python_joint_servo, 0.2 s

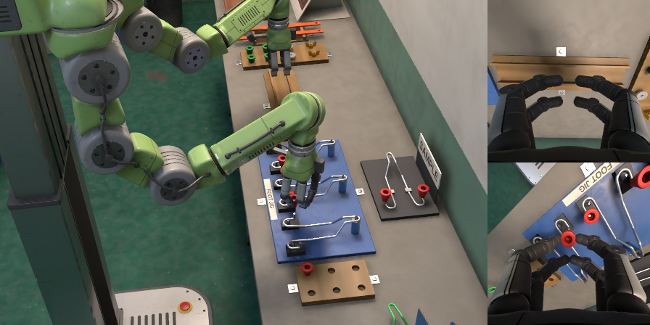R joints -13 -4 33 83 121 147 80, 469 -107 101, 0 0 -100, 58 81 0, 19, tips 18 -17 146, 18 17 146, -18 8 142, -18 -6 142. L joints 29 17 19 74 125 141 6, 498 429 108, 0 0 -100, 1 100 0, 16, tips 19 16 130, 18 -16 131, -18 -16 131, -18 16 131. Torso joints 784. Base. Camera 261 -1222 1179, 5 76 -65, 99 -11 -4
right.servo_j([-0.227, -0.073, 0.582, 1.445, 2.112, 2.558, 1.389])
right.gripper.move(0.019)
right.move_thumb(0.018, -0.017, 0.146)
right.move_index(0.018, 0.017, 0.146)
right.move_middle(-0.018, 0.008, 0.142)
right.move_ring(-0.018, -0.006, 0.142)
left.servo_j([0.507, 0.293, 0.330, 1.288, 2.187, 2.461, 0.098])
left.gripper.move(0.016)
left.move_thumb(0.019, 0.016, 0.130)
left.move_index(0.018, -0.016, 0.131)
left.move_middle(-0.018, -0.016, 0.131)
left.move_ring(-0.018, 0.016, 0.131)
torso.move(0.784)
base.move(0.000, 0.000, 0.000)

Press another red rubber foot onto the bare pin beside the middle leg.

right.servo_j([-0.225, -0.075, 0.579, 1.449, 2.116, 2.554, 1.390])
right.gripper.move(0.004)
right.move_thumb(0.018, -0.010, 0.143)
right.move_index(0.018, 0.006, 0.142)
right.move_middle(-0.018, 0.007, 0.142)
right.move_ring(-0.018, -0.005, 0.142)
left.move_thumb(0.019, 0.017, 0.130)
